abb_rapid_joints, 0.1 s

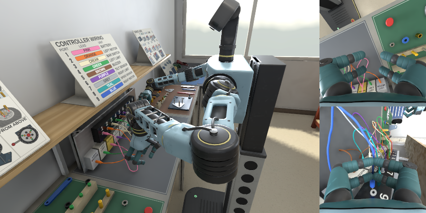R joints 52 47 -62 63 136 -73 -96, 537 -179 142, 0 91 -41, 0 41 91, 0, tips 19 -4 110, 19 7 110, -19 6 108, -19 -7 109. L joints 109 94 -116 135 84 -86 -71, 329 329 172, 0 0 -100, 38 92 0, 26, tips 19 21 109, 19 -21 109, -19 -21 109, -19 21 109. Torso joints 736. Base. Camera 104 810 660, 27 -86 -44, -96 -28 -4
T_ROB_R: MoveAbsJ [52.2,47.0,-62.2,63.5,136.3,-73.4,-96.2], vmax, fine, tool0;
T_ROB_R: g_MoveTo 0.0;
T_ROB_R: Set_thumb [18.6,-4.2,109.7];
T_ROB_R: Set_index [18.6,6.7,109.7];
T_ROB_R: Set_middle [-18.6,6.5,108.2];
T_ROB_R: Set_ring [-18.6,-7.0,108.8];
T_ROB_L: MoveAbsJ [109.1,93.8,-115.5,135.3,84.4,-86.0,-70.6], vmax, fine, tool0;
T_ROB_L: g_MoveTo 26.3;
T_ROB_L: Set_thumb [18.6,21.2,108.7];
T_ROB_L: Set_index [18.6,-21.3,109.2];
T_ROB_L: Set_middle [-18.6,-20.9,109.0];
T_ROB_L: Set_ring [-18.6,21.2,108.9];
Set_torso [735.9];
Set_base [0.0,0.0,0.0];

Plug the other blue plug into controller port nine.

T_ROB_R: MoveAbsJ [52.9,46.0,-62.2,62.0,135.5,-73.5,-95.9], vmax, fine, tool0;
T_ROB_R: Set_thumb [18.6,6.2,100.4];
T_ROB_R: Set_index [18.6,-9.3,95.5];
T_ROB_R: Set_middle [-18.6,-6.5,96.8];
T_ROB_R: Set_ring [-18.6,6.6,96.3];
T_ROB_L: MoveAbsJ [109.1,93.8,-115.5,135.4,84.4,-86.0,-70.6], vmax, fine, tool0;
T_ROB_L: g_MoveTo 26.5;
T_ROB_L: Set_thumb [18.6,21.3,108.5];
T_ROB_L: Set_index [18.6,-21.2,108.6];
T_ROB_L: Set_middle [-18.6,-20.5,109.1];
T_ROB_L: Set_ring [-18.6,20.8,109.0];
Set_base [0.2,0.0,0.0];
